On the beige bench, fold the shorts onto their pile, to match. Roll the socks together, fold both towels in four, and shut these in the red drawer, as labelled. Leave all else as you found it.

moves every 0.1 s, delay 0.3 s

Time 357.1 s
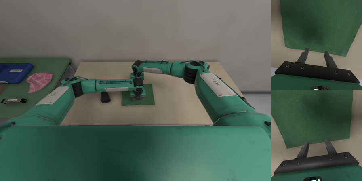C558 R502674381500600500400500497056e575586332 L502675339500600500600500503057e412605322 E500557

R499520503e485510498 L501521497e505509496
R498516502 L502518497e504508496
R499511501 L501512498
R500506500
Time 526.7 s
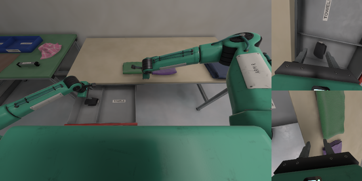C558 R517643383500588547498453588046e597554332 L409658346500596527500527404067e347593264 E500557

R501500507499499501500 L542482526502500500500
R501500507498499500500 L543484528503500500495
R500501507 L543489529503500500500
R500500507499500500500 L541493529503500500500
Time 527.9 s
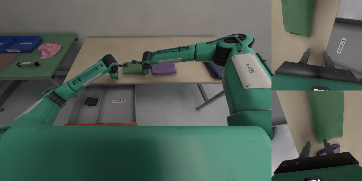C558 R517645394498592540495460592046e593555333 L461644381498593536503536407046e390611307 E500557

L509501509
R500499499
hold
R500499499
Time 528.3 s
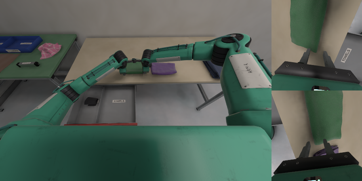C558 R517645397498593538493462592046e591556333 L473646393497593537505537407046e404611315 E500557

hold
hold
R499498499 L499500499
hold
hold
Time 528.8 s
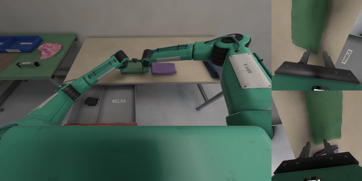C558 R517646397497592538493462592046e592556333 L474646394497593538506538408046e405611315 E500557

hold
R500502500 L500502500
R500506502499500500500 L499505502500499500500
R500509503 L499509504
R500511504500501500500 L500511505
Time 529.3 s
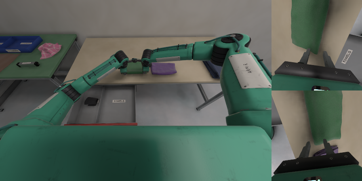C558 R517645397498592538493462592046e591556333 L474647394497593538506538408046e405611315 E500557

R500512504 L500512505
R500511504 L499511505
R500509502 L500508504
R500506501 L500505502
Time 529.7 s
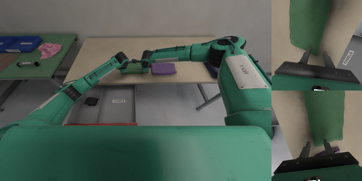C558 R517649399498593537494463593046e590559334 L474651396497593538506538408046e406612315 E500557

hold
hold
R500499499
hold
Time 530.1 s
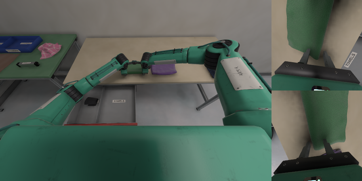C558 R517654401498593537494463593046e588562334 L473655398497593538506538408046e407613315 E500557

hold
R500499500 L500500500
R500500500
L501500500
R500500499
R500501499 L500500499
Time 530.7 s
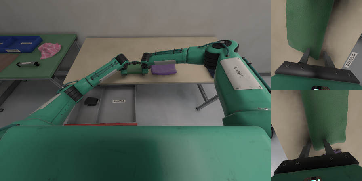C558 R517654401498593537494463593046e588562334 L473655398497593538506538408046e407613315 E500557

L499501499
R500501500
L500500500
hold
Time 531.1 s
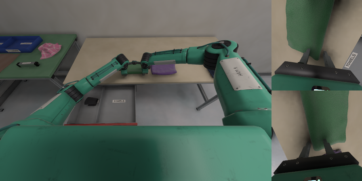C558 R516654401498593537494463593046e588563334 L473656398497593538506538408046e407613315 E500557

hold
R500502499496500500500 L500501500495500499500
R500503499493500500491 L500502500492501499491
R499502501 L500501501
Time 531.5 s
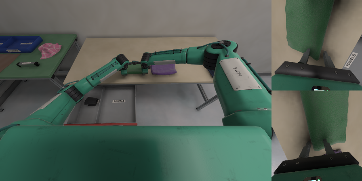C558 R517654401498593537494463593046e588563335 L473656399497593538506538408046e407613315 E500557

R500501503502500501485 L499500502502500500490
R500500503507500501500 L500499503507500500500
R500500503509500501495 L500500503509500500494
R500500504510500501500 L500500503510500500500
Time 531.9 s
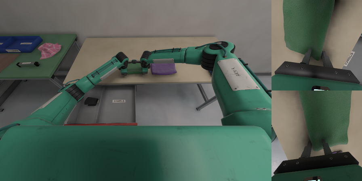C558 R516655402498595531494469595030e586564335 L473656399498595531506531405031e409612316 E500557

R500500504510501500495 L499500503510500501496
R500500503511500500500 L499499503510499501500
R500500502511500501497e503502499 L500499502511500500497
R500500502510500501500 L500500502511500500500
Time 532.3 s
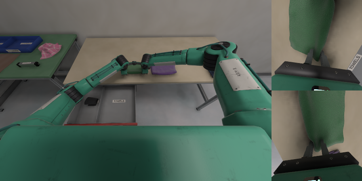C558 R516655403497591542495458591026e588564334 L473656401498591542506542410025e407613315 E500557

R500501502510500501497 L500500502510500501497
R500501502511500501500 L500500501510500501500
R501501502510500501492 L500499501510500500492
R501501502509500500492 L500499502509500500492
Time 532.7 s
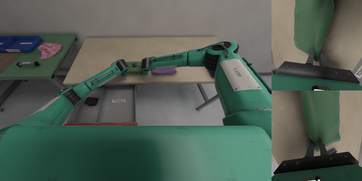C558 R516654405496582557495443582017e589564334 L473656402497582558505558419016e404616312 E500557

R500500501507500500495 L500499501507500500495
R500499501504500500495 L499498500504499500495
R501500500
L500499500
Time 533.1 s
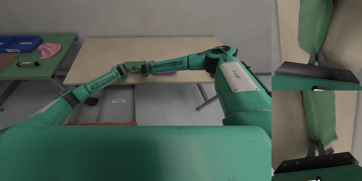C558 R516654405496573568496431573009e591567333 L473655403497573568505568427008e402618309 E500557

hold
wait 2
R501494501497500500500 L500492501498500501500
R501485502494500500500 L500484502495500501500
R500476502492501499500e496476503 L500475502493501500500
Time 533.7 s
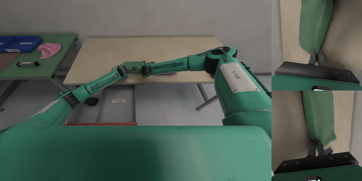C558 R516654406495571570496430571009e592568333 L473655403496572570505570429008e402619308 E500557

R500470501490501499500e496472503 L500470501491501500500
R499465500489500499500e496471503 L499465500489500500500
R499464499488500499500 L499464498487500500500
R497461499487500499500 L497461498487500500500
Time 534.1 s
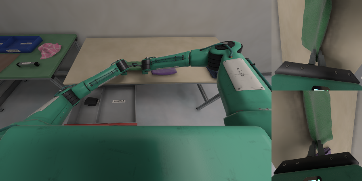C558 R516647406496577563496437577008e591563333 L473648404496577564504564423008e402616311 E500557

R495462497487500499500 L494463497487501500500
R493467496487500499500 L492468497487500499500
R491473496488501499500 L491474496487500499500
R490483493491501500500e486492503 L489483493491501500500
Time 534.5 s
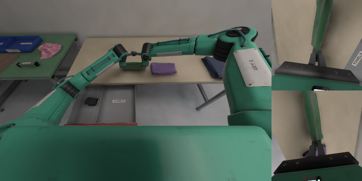C558 R515631406497588548495452588008e591550333 L472632403497587548505549413008e404606318 E500557

R487489489494500500500e487495503 L487489490494501500500
R484493481496500499500e490498502 L483492482496500500500
R480494475496501500500e489496502 L480493476496500500500
R477494469496501500500e488495502 L477495471496501500500
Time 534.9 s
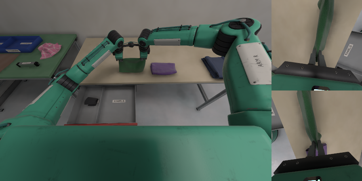C558 R511621404498594534495466594008e586544334 L468623401498594534504534406008e405599322 E500557

R476495465496501499500 L475496467496501500500
R477496465497501499500 L476497466496501500500
R477497467497501500500 L476499467496501500500e470494485
R478499469497501500500 L477500470e467487485
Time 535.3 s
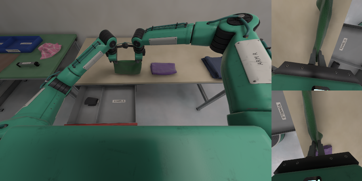C558 R502619392499596528496472596008e583542335 L459620391499596529504530405008e396600318 E500557

R478501471 L478501473498500500500e471492483
R477505471499501500500 L477506472498501500500
R477510470 L476511471
R477515470 L476515472
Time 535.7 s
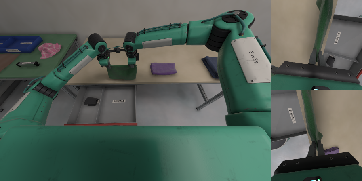C558 R491618379499597525497475597008e577540336 L448620377499596526503526404008e382598310 E500557

R479518472e478509503 L478518474
R483520478499501500500e481508502 L483520479
R488520484 L488521484499501501500
R495522490500500500500 L494522491500501501500
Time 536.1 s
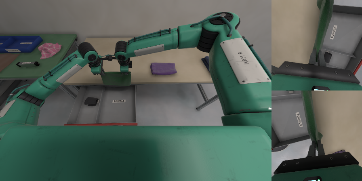C558 R481624366500597525498475597008e570542337 L438625365500597525502525403008e370599299 E500557

R499523495501500501500 L499523496501500500500
R501525498502500501500 L501524498501500500500
R501528498502500500500 L501527499502500500500
R501530499502500500500 L500530499502500500500e504516489
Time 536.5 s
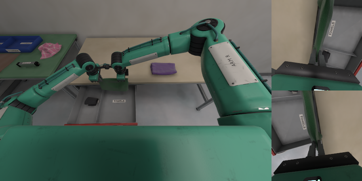C558 R476634361500597525499475597008e563546338 L433635360499597526501526403008e364601290 E500557

R501534499502500500500 L500533499502500500500e505518488
R501536499502500500500 L501536499502500500500
R501535499502501500500e490521499 L501535500502500500500
R501529499 L501529500502500500500
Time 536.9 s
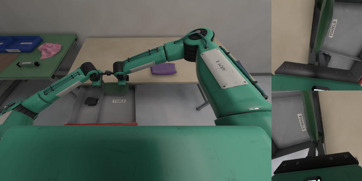C558 R476647361500596528499472596008e561554338 L433649360499596528501528404008e364606285 E500557

R501520499501500500500 L501519499
R501510499 L501509499
R501502499 L501502499
hold
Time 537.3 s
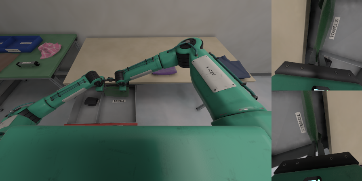C558 R476661361500595530499470595008e557562338 L433663360499595531501531405008e365611281 E500557

hold
hold
hold
R502499499501500501500
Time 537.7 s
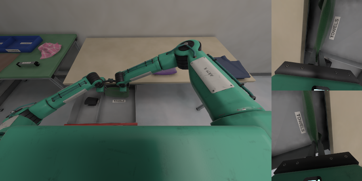C558 R476663361500595530499470595008e557564338 L433664360499595531501531405008e366612280 E500557

L501498499
hold
hold
hold
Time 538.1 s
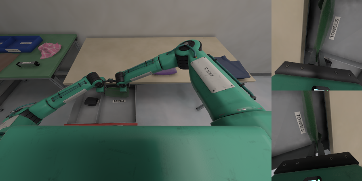C558 R476663361499595531499469595008e557564338 L433664360499595531501531405008e366612280 E500557

hold
hold
hold
hold
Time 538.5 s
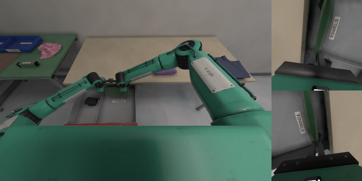C558 R476663361499595531499469595008e557564338 L433664360499595531501531405008e366612280 E500557

R501498499
hold
R501500499 L501500500501501500500
R501504499502500500500 L502504500503501500500
R501508500505500499500 L502509500505500500500
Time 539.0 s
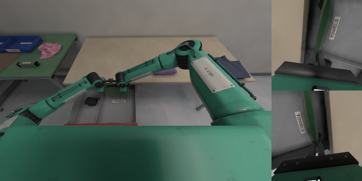C558 R476663361499595531499469595008e557564338 L433664360499595531501531405008e366612280 E500557

R501512499507501499500 L501513499506500500500
R501514498507501500500 L501515498507500500500
R501512491505500500500 L501512492506500500500
R501510483503500500500 L501510484
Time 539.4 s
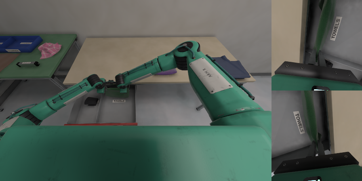C558 R476666361500594535499465594008e556565338 L433667360500594535501535406008e365613279 E500557

R501509480503500500500e496504499 L501508480503500500500
R501509479 L501509479
R501510481501500500500 L500510480
R501512482 L501512482
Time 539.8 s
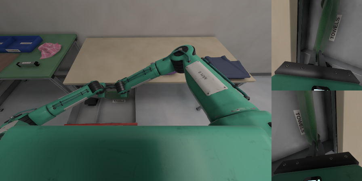C558 R476671356500591541499459591008e554570337 L433673356500591541501541409008e364615274 E500557

R501513483 L501513484
R501513484 L501513484
R501513484 L501512484
R501513484 L501513484
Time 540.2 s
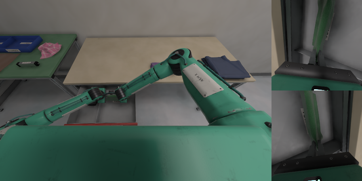C558 R476676348500591542499458591008e552573336 L433678348500591542501542409008e362615268 E500557

R501514483499500500500e494511496 L500514484500500501500
R501513484498500500500e497511496 L500514484498500500500
R501514483498500500500e503519495 L501514484498500500500
R501514484498500500500e507526493 L501514483498500500500
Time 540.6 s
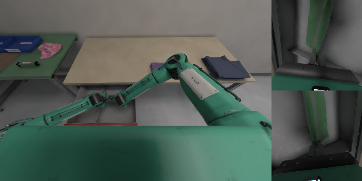C558 R477683341500591542499458591008e550579335 L434684341500591542501542409008e362617264 E500557

R501514484497500500500 L501514484498500500500
R501514484 L501514484497500500500
R501514483498500501500 L501514484497500500500
R501513484498500501500 L500514484
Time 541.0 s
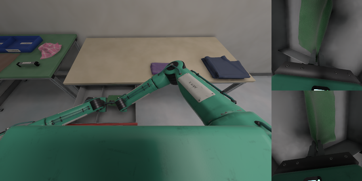C558 R477690334500592538499462592008e551587333 L434692334500592539501539408008e362618260 E500557

R501510487498500500500 L500510487498500500500
R501507491 L501506492
R501504495499500500500 L501503495
L501501498499499501500
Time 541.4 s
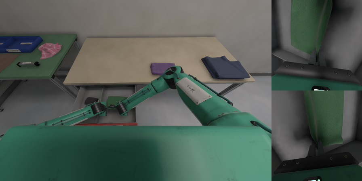C558 R477696328500594535499465594008e551593331 L434698328500593536501536407008e362619257 E500557

hold
L500499499499500500500
L500499499
hold
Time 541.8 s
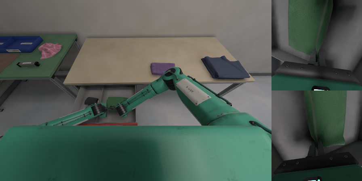C558 R477698326500594535499465594008e551595330 L434700326499594535501535406008e362620256 E500557

hold
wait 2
R501497495499500500518 L501496496500500500518
R501492492499500500530 L501492492500500500530
R501486492 L500487491
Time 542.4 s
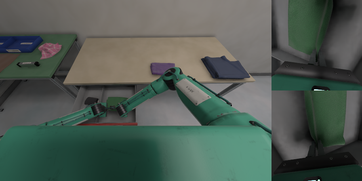C558 R477698326500594535499465594008e550595330 L433700326499594535501535406008e362620256 E500557

R501482493500500500503 L500482493500500500509
R501479496e499487505 L501478495
R500478499e499484506 L501477497
R500478500 L500478500
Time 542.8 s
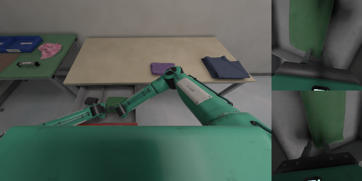C558 R477693323500594534499466594041e551594330 L433695323500594535501535406041e361618255 E500557

R501478500 L501478501
R501478502 L501478502
R501478504500500500503 L500479503500500501503
R500479505 L500479505
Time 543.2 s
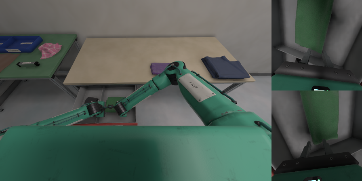C558 R477684323500594534499466594041e552587333 L434686323500594535501535406041e358614256 E500557

R500479507 L501479505
R501479507e502484504 L501479507
R501480508 L500479508
R501485507 L500484506
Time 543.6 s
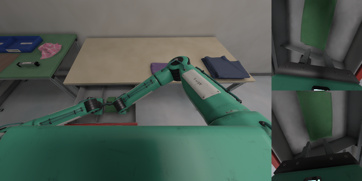C558 R477675325500594534499466594044e554582335 L433677325499594535501535406044e356612258 E500557

R501489505 L501489505
R501493502 L501494502
hold
hold
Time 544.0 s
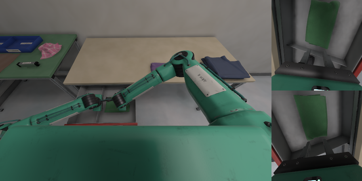C558 R477668329500594534499466594044e556575336 L433669328499594535501535406044e356610260 E500557

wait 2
R507492507501500500500 L507491507
R514484515 L515483516501501500500
R522477523501501500500 L523476524
R528473528501501500500 L529471528501500500500
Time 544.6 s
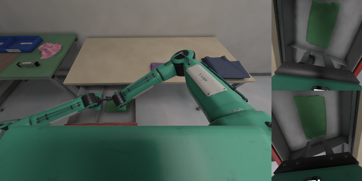C558 R477666329500594534499466594044e556574337 L434668328499594535501535406044e356610261 E500557

R531473529501500500500e534472501 L532472528501500500500
R533475529502500500500e535472499 L534475528502501500500
R534481526 L535480527
R536484526501500500500 L537483526501500500500
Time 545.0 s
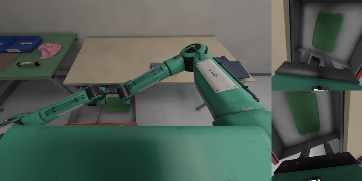C558 R485658338500594535499465594044e567566338 L442659338500593536501536407044e363615272 E500557

R539486526502500500500 L539485525501500500500
R541488524 L541487524
R543489523e540487487 L543489523501500500500
R544490522501500500500e539487485 L545490522502500500500
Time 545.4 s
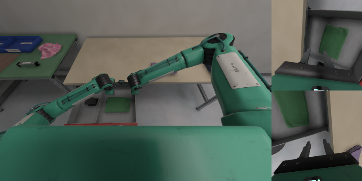C558 R500648351500593537499463593044e583556336 L458650351500593537500537407044e378620288 E500557

R545491522e537488484 L545490521e543497528
R547491523501501500500e536489482 L546490521
R547493522e535492481 L547492521501500500500
R547495521501500500500e533495480 L547495521502500500500
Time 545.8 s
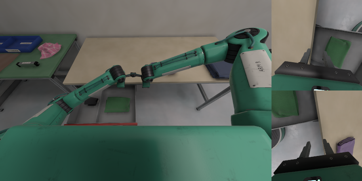C558 R518643361500592539499461592044e600549330 L476645362500592538500538408044e396621302 E500557

R546496521e528496481 L546495521
R546497522501500500500e526498481 L546497521
R544498521e522499483 L545499521
R544501521 L544500521500500499500
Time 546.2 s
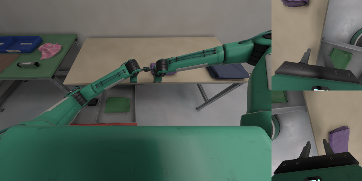C558 R539641371500592540500460592044e615546322 L496643371499592540500540408044e416619313 E500557

R543503521499500499500e519509485 L543502521499500499500
R543505520e517515486 L544504521
R543507519499500500500 L544506521500500500500
R541507519499500500500 L542507519499500500500
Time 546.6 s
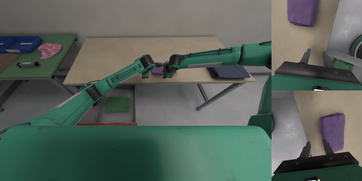C558 R556641380500592540500460592044e626545313 L514642380499592540500540408044e436614319 E500557

R532505515 L533505515
R522503509 L522504510
R510501504500501500500 L510502505
R502499501
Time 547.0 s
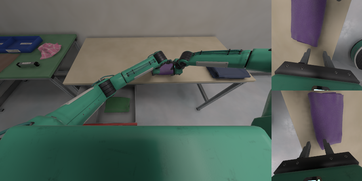C558 R578644390500592538499462592044e633550307 L536645391499593537500537407044e458606322 E500557

hold
hold
hold
hold
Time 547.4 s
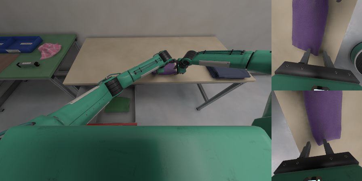C558 R584645393500593538500462593044e634551306 L542646394499593537500537407044e465602321 E500557

R498499498 L498499499
R497499498
L498499499
hold
hold
